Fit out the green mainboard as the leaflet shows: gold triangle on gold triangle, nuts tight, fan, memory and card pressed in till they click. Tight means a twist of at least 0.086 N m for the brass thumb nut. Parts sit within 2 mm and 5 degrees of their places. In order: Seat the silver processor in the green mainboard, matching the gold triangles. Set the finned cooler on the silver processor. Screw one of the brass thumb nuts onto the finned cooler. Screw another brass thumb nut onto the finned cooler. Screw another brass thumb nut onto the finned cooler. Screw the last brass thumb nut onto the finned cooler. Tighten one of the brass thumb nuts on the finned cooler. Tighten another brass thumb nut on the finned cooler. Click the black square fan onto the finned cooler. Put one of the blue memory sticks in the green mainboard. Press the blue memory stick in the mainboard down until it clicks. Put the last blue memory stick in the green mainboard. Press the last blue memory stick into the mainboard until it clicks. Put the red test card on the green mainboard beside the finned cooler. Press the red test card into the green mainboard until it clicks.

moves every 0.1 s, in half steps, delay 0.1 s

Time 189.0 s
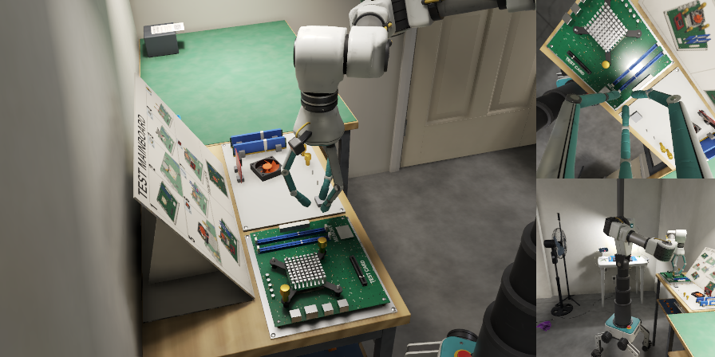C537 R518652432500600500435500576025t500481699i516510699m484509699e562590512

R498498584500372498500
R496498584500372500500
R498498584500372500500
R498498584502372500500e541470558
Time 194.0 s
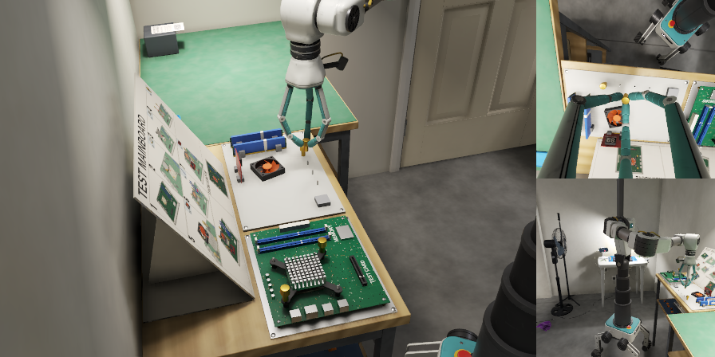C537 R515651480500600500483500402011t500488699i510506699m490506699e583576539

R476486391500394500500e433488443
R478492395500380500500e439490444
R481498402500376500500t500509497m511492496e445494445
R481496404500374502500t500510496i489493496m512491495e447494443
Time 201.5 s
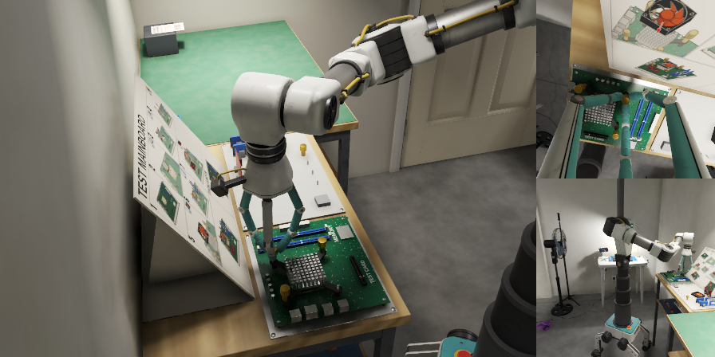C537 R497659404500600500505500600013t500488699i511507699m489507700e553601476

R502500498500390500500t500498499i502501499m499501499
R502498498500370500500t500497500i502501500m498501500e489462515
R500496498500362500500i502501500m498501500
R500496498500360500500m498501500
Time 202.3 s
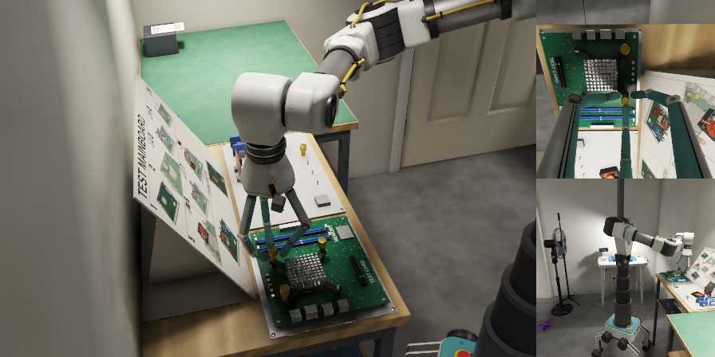C537 R497659404500600500402500521022t500483699i515509699m485509699e550592479

R500498498500360500500
R502498498500360500500
R500498498500360500500e492470501
R502498498500360500500
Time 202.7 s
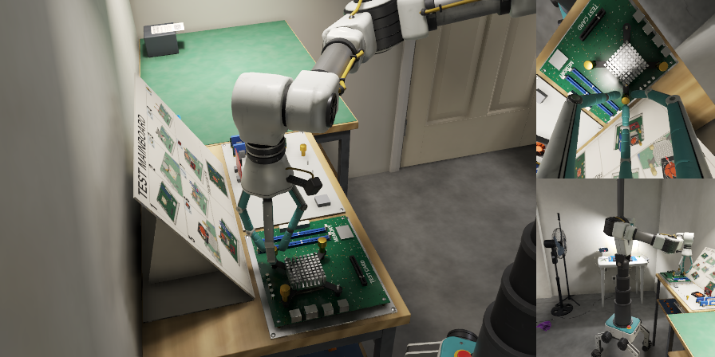C537 R497659404500600500424500436024t500482700i516509700m484509699e549586481

R500498496500360500500
R502498496500360500500
R502498498502360500500
R502496498502360500500e496476500
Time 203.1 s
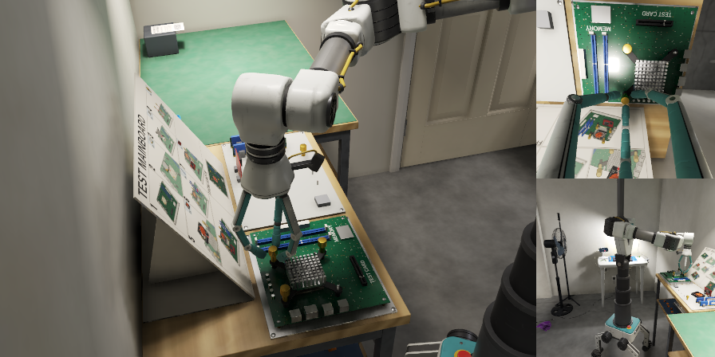C537 R497658404500600500484500401024t500482700i516511700m484509699e548583481

R502498500502360500500
R502498498500360500500
R500498498500360500500
R502498498500360500500
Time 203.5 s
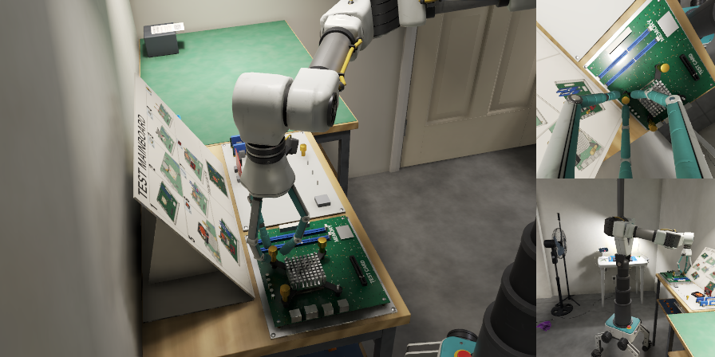C537 R497658404500600500560500420024t500482700i516509700m484509699e547579481

R502498498500360500500e496482500
R502498498500360500500
R500496498500360500500
R502498498500360500500
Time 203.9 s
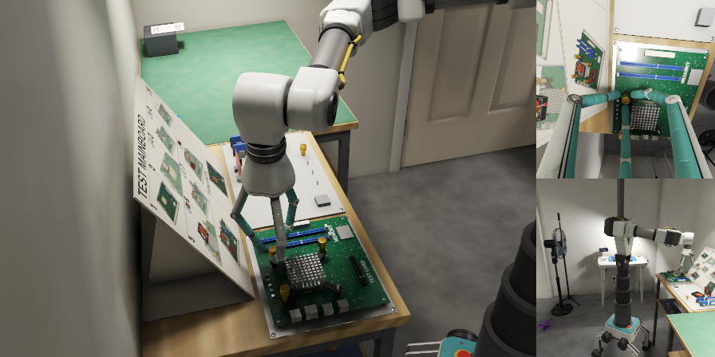C537 R497658404500600500599500488024t500482700i516509700m484509699e547577481

R502498498500360500500e496486496
R502498498500360500500
R500496498500380500500t500505500i495497500m504498500
R500498498500418500500
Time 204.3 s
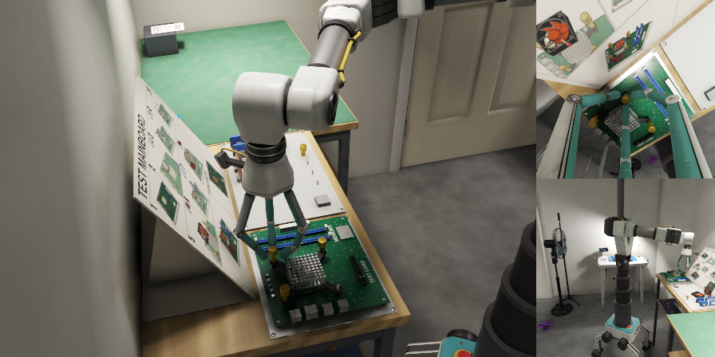C537 R497658404500600500572500570021t500483700i515508700m485509699e547574481

R502498498500456500500t500505500i495497500m504498500
Rt500505500i495497500m504498500
Rt500505500i499500499m504498500
Rt500502500i497499499m501499500
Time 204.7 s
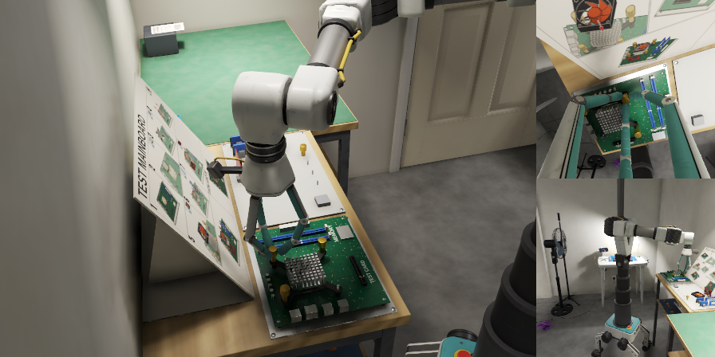C537 R497658404500600500557500582013t500488700i511506701m488507700e547574481

Rt500506497i491495496m506496497
Rt500510496i486492495m511493495
R502500498500508500500
R502498498500546500500m510494496
R502498498500590500500e498504496
R502498498500624500500
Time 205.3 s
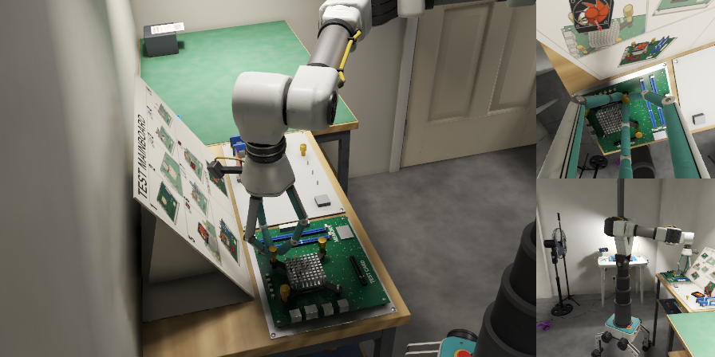C537 R497658404500600500567500574011t500488700i511506700m490506699e547574482

R502498496502636500500
R502498496502640500500
R502498496500642500500e500512496
R502498498500642500500t500511496i485492494m512493495
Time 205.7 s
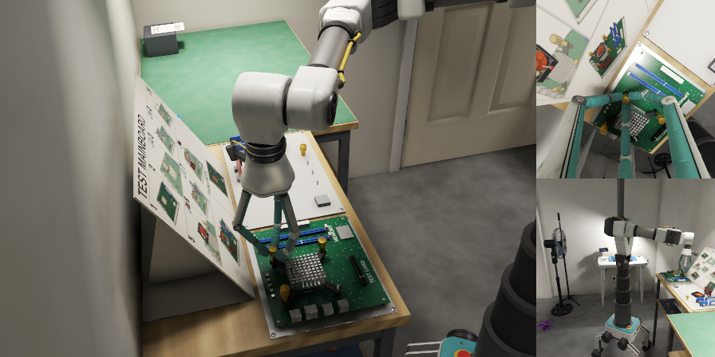C537 R497658404500600500600500506011t500488700i511506700m490506699e547576481

R502498498500642502500t500512495i483491493m514492494
R502498496500642500500t500513495
R502498496500642500500e502516498
R500498496500642500500
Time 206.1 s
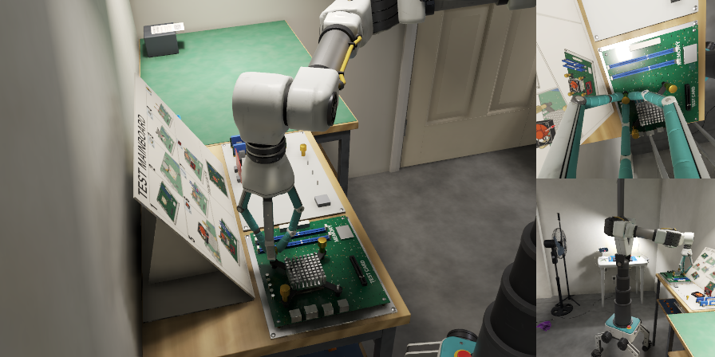C537 R497658404500600500579500439010t500489699i510505700m490506699e547578481

R502498496500642500500
R502498496500642500500
R502498496500642500500e502518496
R500498496500642500500
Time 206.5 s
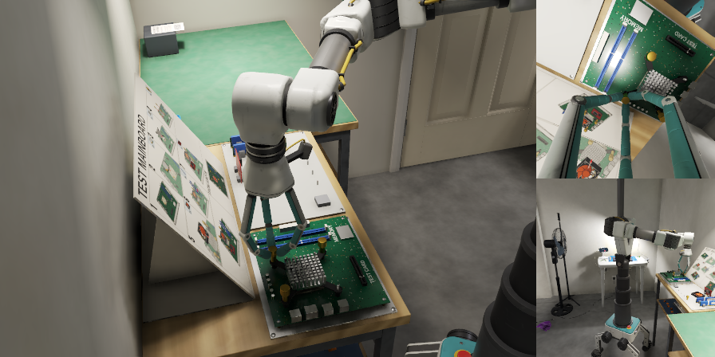C537 R497658404500600500509500400010t500489699i510505700m490506699e548581481

R500498496500642500500
R500498496500644500500
R500498496500644500500e504522496
R500498496500642500500
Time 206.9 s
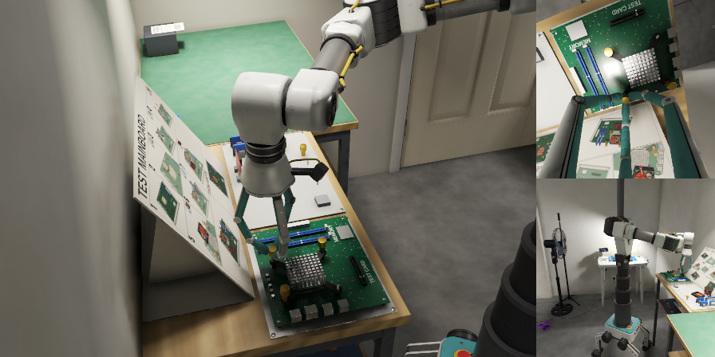C537 R497658404500600500426500433010t500489699i510506700m490506699e549586481

R500498496502642500500
R500498496500642500500
R500498498500642500500e507528495
R500498498500642500500
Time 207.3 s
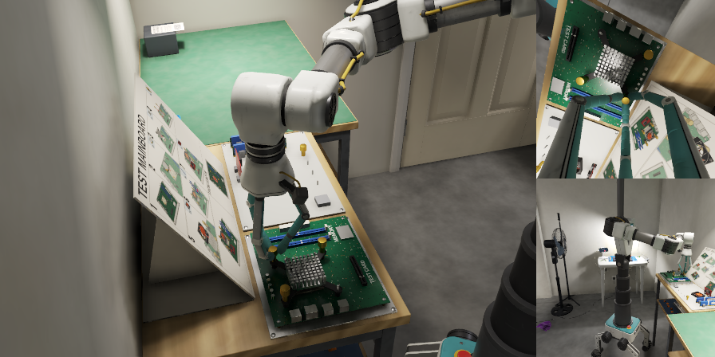C537 R497658404500600500400501508010t500489699i510506700m489506699e550590480

R500498498502642500500
R500498498502642500500
R502498498502642500500i484490494m515491494e511532491
R502498498500642502500
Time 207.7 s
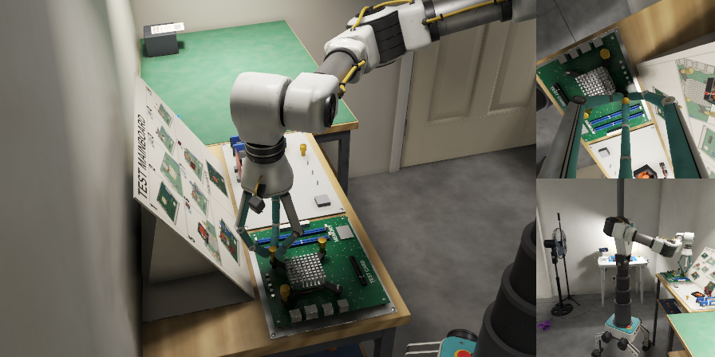C537 R497658404501600500438501578010t500489699i510506700m489506699e551596478

R502498498500636502500
R502498498500598500500
hold
R502498498502518500500t500508497i488493495m510494496
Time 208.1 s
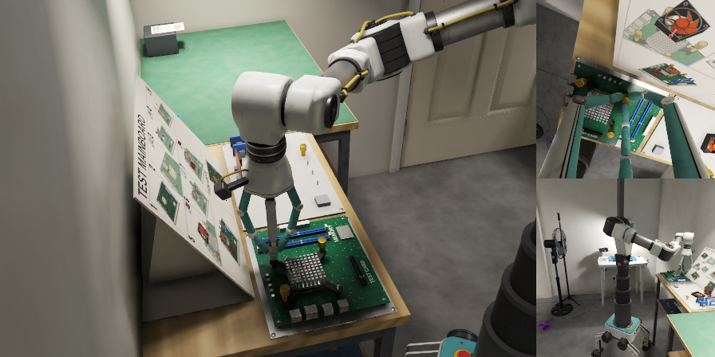C537 R497658404500600499499501600010t500489699i510506700m490506699e553600477

hold
hold
R500498496500500500500t500509497
hold
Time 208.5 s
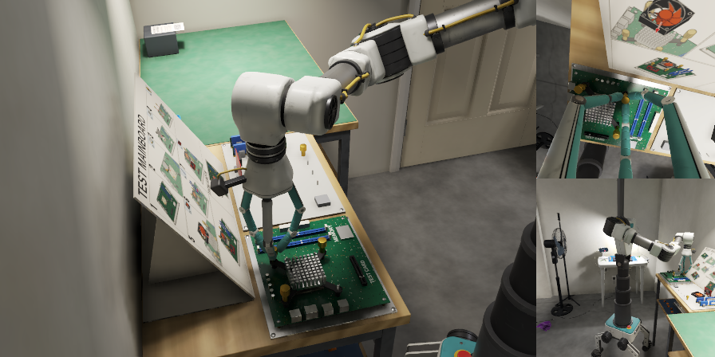C537 R497658404500600500507500600011t500488699i510506700m489506699e553601476

hold
R502498498500496500500t500504499i494496498m505497498
R502498498500486500500t500499500i500499500m501500500
R502498498500450500500i501500500m499500500e493480509
R502498498500410500500t500498500i501500500m499501500
